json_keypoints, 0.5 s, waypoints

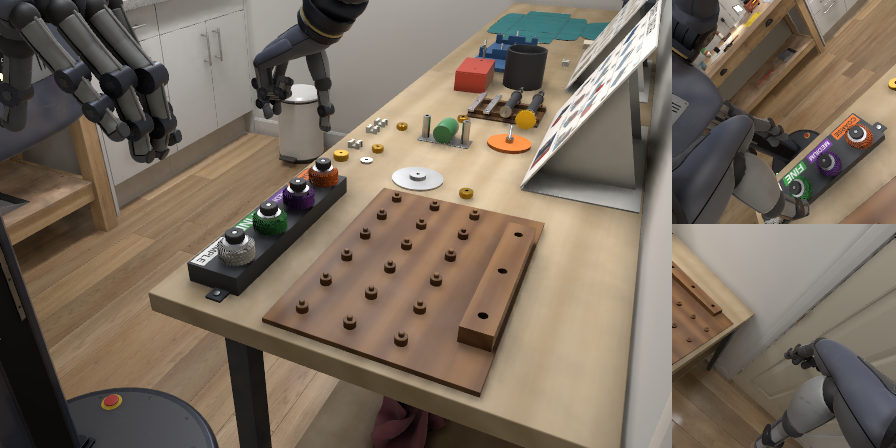R 439 -278 332, 0 0 -100, 100 0 0, 96, tips 15 -12 123, 21 106 124, 4 106 125, -13 107 122, -28 104 102. L 442 135 192, 0 0 -100, 93 -36 0, 80, tips 15 1 124, 24 -94 126, 6 -94 125, -10 -40 66, -22 -39 59. Base. Camera 703 -587 472, -24 83 -51, 96 27 -1
{"right": {"points": [439.3, -278.0, 451.6, 381.3, -277.9, 331.6, 497.3, -277.9, 331.6], "thumb": [14.9, -12.0, 123.1], "index": [21.1, 105.7, 124.2], "middle": [3.9, 106.3, 125.3], "ring": [-12.5, 106.7, 121.6], "little": [-28.2, 104.4, 102.2]}, "left": {"points": [441.4, 134.9, 312.1, 488.1, 116.7, 192.1, 395.2, 153.0, 192.0], "thumb": [15.2, 0.6, 124.3], "index": [24.2, -94.3, 125.8], "middle": [6.0, -93.9, 125.2], "ring": [-9.7, -40.4, 66.1], "little": [-21.5, -39.0, 59.4]}, "base": [0.0, 0.0, 0.000]}

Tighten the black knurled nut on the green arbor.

{"right": {"points": [439.6, -277.6, 451.3, 381.7, -277.6, 331.3, 497.7, -277.6, 331.3]}, "left": {"points": [448.8, 146.1, 323.3, 496.6, 131.5, 203.4, 401.2, 160.5, 203.3], "thumb": [15.7, 0.4, 124.2], "index": [24.1, -95.0, 125.7], "middle": [5.9, -94.1, 125.1], "ring": [-9.8, -40.4, 65.3], "little": [-21.3, -39.1, 59.5]}}
